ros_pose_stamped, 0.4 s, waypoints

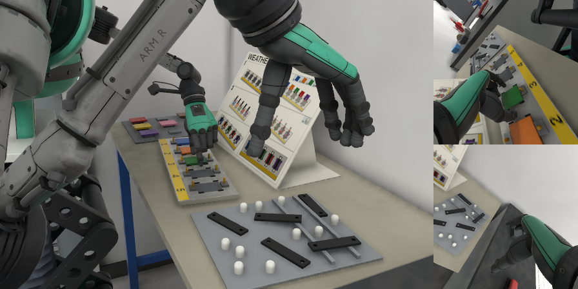R 321 -434 265, 0 0 -100, 100 0 0, 96, tips 15 -12 123, 21 106 124, 4 106 125, -13 107 122, -28 104 102. L 399 98 32, 5 -1 -100, 14 99 0, 42, tips 15 -7 124, 15 -86 126, 6 -43 74, -10 -41 66, -21 -39 59. Base. Camera 65 -768 413, 39 85 -35, 91 -41 0
right_pose: {position: {x: 0.3208, y: -0.4335, z: 0.2651}, orientation: {x: -0.707, y: -0.707, z: 0.000, w: 0.000}}
right_gripper: {position: 0.0960}
right_thumb: {thumb_x: 0.0149, thumb_y: -0.0120, thumb_z: 0.1231}
right_index: {index_x: 0.0211, index_y: 0.1056, index_z: 0.1242}
right_middle: {middle_x: 0.0039, middle_y: 0.1063, middle_z: 0.1253}
right_ring: {ring_x: -0.0125, ring_y: 0.1067, ring_z: 0.1216}
right_little: {little_x: -0.0282, little_y: 0.1044, little_z: 0.1022}
left_pose: {position: {x: 0.3986, y: 0.0977, z: 0.0315}, orientation: {x: 0.072, y: 0.997, z: -0.002, w: 0.023}}
left_gripper: {position: 0.0424}
left_thumb: {thumb_x: 0.0154, thumb_y: -0.0072, thumb_z: 0.1244}
left_index: {index_x: 0.0148, index_y: -0.0861, index_z: 0.1255}
left_middle: {middle_x: 0.0064, middle_y: -0.0432, middle_z: 0.0737}
left_ring: {ring_x: -0.0097, ring_y: -0.0406, ring_z: 0.0656}
left_little: {little_x: -0.0211, little_y: -0.0387, little_z: 0.0593}
base: {forward: 0.0000, left: 0.0000, turn_left: 0.000}

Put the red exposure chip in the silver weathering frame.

right_pose: {position: {x: 0.3208, y: -0.4336, z: 0.2651}, orientation: {x: -0.707, y: -0.707, z: 0.000, w: 0.000}}
left_pose: {position: {x: 0.3969, y: 0.1079, z: 0.0698}, orientation: {x: 0.013, y: 1.000, z: -0.001, w: 0.023}}
left_thumb: {thumb_x: 0.0154, thumb_y: -0.0073, thumb_z: 0.1244}
left_index: {index_x: 0.0148, index_y: -0.0868, index_z: 0.1255}
left_middle: {middle_x: 0.0065, middle_y: -0.0432, middle_z: 0.0738}
left_ring: {ring_x: -0.0097, ring_y: -0.0405, ring_z: 0.0654}
left_little: {little_x: -0.0207, little_y: -0.0389, little_z: 0.0590}
base: {forward: -0.0001, left: 0.0000, turn_left: 0.000}
